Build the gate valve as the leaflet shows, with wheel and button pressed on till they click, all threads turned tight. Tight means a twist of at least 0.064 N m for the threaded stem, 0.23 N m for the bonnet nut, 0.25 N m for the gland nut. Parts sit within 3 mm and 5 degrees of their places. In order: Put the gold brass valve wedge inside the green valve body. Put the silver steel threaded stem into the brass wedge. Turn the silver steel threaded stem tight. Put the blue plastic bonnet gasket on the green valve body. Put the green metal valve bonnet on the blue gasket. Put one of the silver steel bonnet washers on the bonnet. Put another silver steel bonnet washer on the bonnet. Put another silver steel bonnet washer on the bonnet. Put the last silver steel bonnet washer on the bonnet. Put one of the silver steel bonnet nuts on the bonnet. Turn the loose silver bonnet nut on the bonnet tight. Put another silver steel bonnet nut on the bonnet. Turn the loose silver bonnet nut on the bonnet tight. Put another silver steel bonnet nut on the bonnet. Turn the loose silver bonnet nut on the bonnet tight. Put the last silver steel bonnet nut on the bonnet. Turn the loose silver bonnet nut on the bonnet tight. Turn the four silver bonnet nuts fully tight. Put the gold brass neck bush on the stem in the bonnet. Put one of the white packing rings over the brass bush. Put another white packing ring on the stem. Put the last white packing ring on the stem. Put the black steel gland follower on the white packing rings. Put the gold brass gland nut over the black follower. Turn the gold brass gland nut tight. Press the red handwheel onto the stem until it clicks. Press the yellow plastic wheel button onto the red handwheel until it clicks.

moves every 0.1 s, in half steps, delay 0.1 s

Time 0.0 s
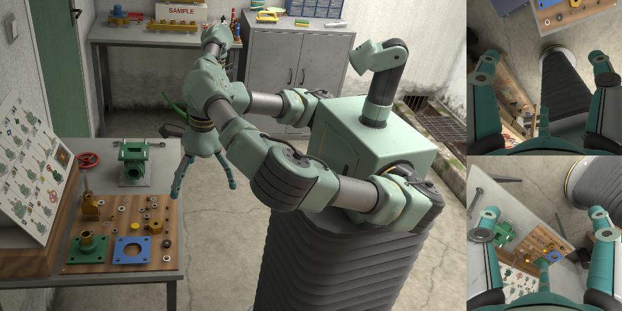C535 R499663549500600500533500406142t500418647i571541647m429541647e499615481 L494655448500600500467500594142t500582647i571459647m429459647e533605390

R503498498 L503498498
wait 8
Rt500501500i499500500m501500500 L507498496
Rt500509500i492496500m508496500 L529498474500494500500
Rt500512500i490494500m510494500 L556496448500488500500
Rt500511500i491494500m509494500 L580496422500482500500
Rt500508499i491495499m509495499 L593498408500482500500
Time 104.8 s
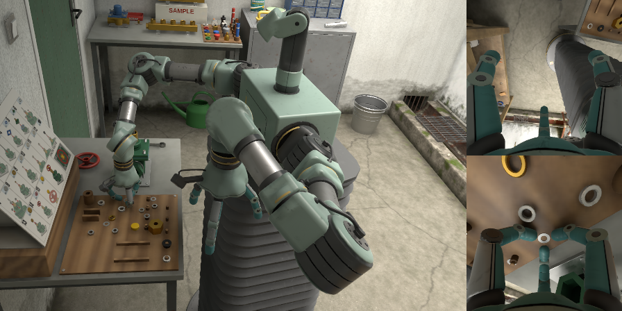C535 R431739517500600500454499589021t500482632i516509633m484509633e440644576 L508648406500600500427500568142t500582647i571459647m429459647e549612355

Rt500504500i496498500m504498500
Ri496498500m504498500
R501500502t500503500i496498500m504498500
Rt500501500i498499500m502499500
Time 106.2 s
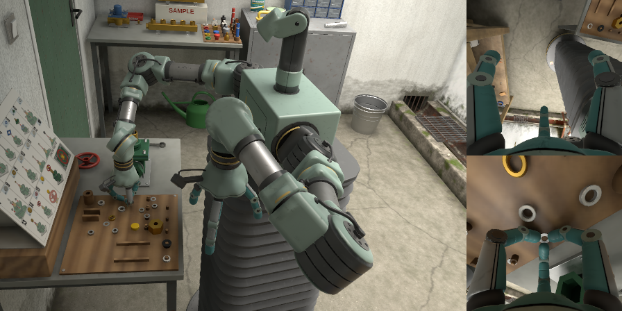C535 R431739517500600500454499589014t500485632i513507632m487507632e440643577 L507648406500600500427500568142t500582647i571459647m429459647e549612355

R501466502
R501458502
R503466501
hold
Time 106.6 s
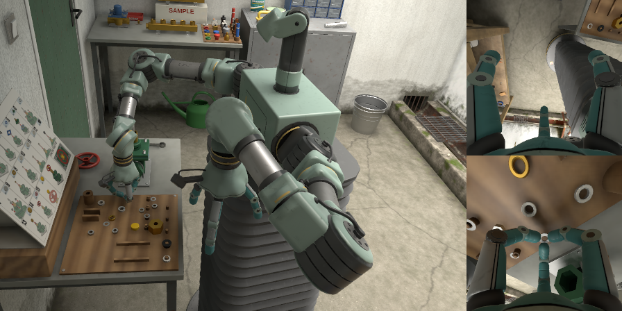C535 R431733517500600500454500589014t500485632i513507632m487507632e441640578 L508648406500600500427500568142t500582647i571459647m429459647e549612355

hold
hold
R511474519499490498500
R522448538499478498500
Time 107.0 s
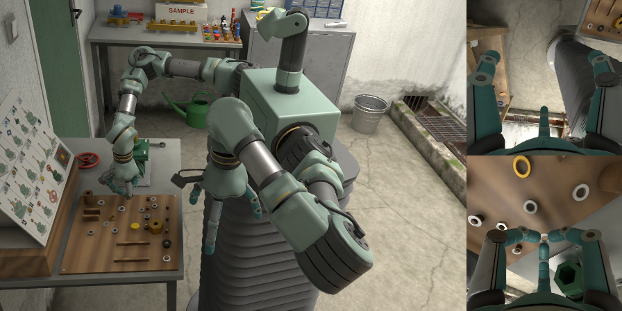C535 R431731518500600500453500588014t500485632i513507632m487507632e441639579 L507648406500600500427500568142t500582647i571459647m429459647e549612355

R532420557500472500500
R537410566500470500500
R540408571500470500500
R542410575499470498500
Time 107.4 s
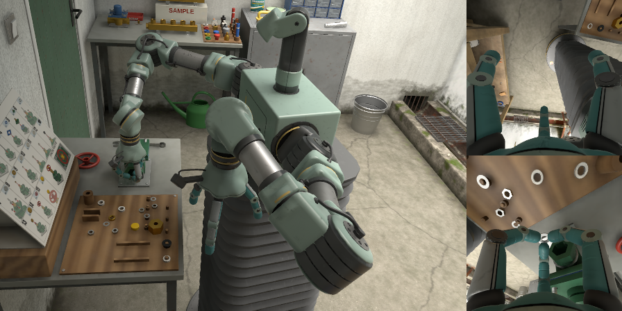C535 R437717528500600500438500579014t500485632i513507632m487507632e447628592 L508648406500600500427500568142t500582647i571459647m429459647e549612355

R546416577499470498500
R544428581500472500500
R526456579502474499500e565492578
R505486573502480499500e554512564
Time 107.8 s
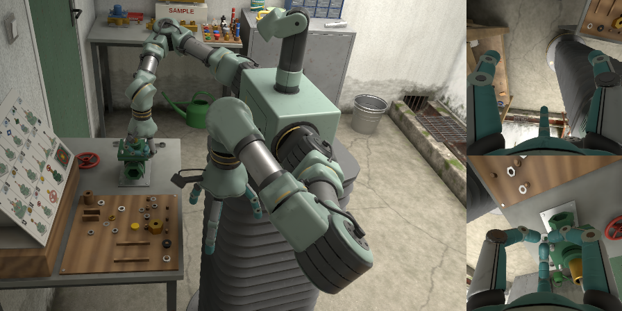C535 R444704543500600499425500566014t500485632i513507632m487507632e459622608 L508648407500600500427500568142t500582647i571459647m429459647e549612355

R488516555502488499500
R483530535
R488526516
hold
